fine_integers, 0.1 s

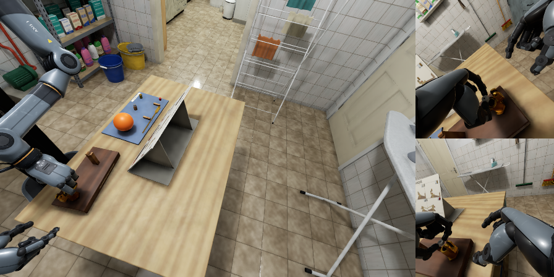R 590 -88 893, -32 70 -64, 93 35 -9, 40, tips 17 7 124, 27 85 125, 6 44 75, -13 40 67. L 523 23 884, 0 0 -100, -93 -35 0, 4, tips 18 -31 108, 25 -58 109, 6 -44 65, -13 -42 58. Base. Camera 978 66 1510, -27 56 -78, 81 57 13
59046,-8760,89294,-13623,-18856,-5323,4029,1667,749,12371,2700,8470,12512,560,4386,7498,-1311,4045,6714,52261,2268,88431,-25830,17823,42,369,1756,-3059,10766,2489,-5756,10913,560,-4400,6506,-1348,-4239,5806,0,0,0

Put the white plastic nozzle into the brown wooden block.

59043,-8758,89295,-13623,-18857,-5323,4046,1679,735,12369,2711,8491,12512,560,4387,7528,-1313,4047,6742,52169,2168,87915,-25832,17831,31,0,1798,-3387,10624,2497,-5419,10763,560,-4401,6584,-1334,-4200,5804,-6,1,4
